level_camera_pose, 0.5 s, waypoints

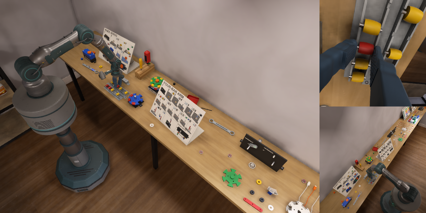R -407 1383 1405, -13 99 -12, -69 -17 -70, 30. Base. Camera 2235, -1 77 64, 100 1 0
R398846601487599488431483430030 B500500500

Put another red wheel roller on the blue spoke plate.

R398846601488599488431483430000
